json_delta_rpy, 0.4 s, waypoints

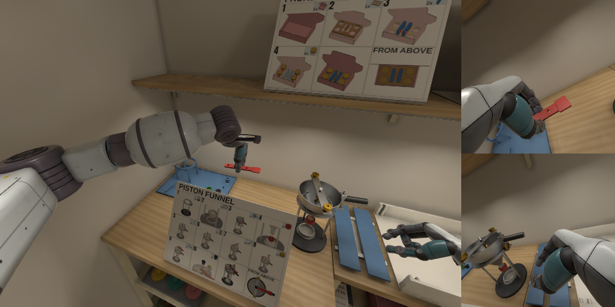R 517 -445 175, 27 71 -65, 93 -36 0, 10, tips 21 37 153, 23 80 154, 8 54 93. L 736 37 273, 1 -1 -100, -99 16 -1, 18, tips 21 -39 154, 29 -77 154, 6 -78 155. Base. Camera 139 10 695, 85 9 -52, 10 -99 0

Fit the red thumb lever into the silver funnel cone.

{"right": {"position": {"x": 0.1, "y": -1.1, "z": 0.0}, "rotation": {"roll": 0.1, "pitch": 0.0, "yaw": 0.0}, "thumb": {"thumb_x": 0.1, "thumb_y": -0.2, "thumb_z": 0.0}, "index": {"index_x": -0.2, "index_y": -0.1, "index_z": -0.1}, "middle": {"middle_x": -0.1, "middle_y": 0.1, "middle_z": 0.2}}, "left": {"position": {"x": -20.1, "y": -99.3, "z": 10.6}, "rotation": {"roll": 0.1, "pitch": 0.0, "yaw": 2.2}, "grip": 0.02, "thumb": {"thumb_x": -1.0, "thumb_y": -10.0, "thumb_z": -3.0}, "index": {"index_x": 1.0, "index_y": 5.0, "index_z": -1.0}, "middle": {"middle_x": 0.2, "middle_y": 2.8, "middle_z": -0.9}}, "base": {"forward": 0.1, "left": -0.1, "turn_left": 0.0}}
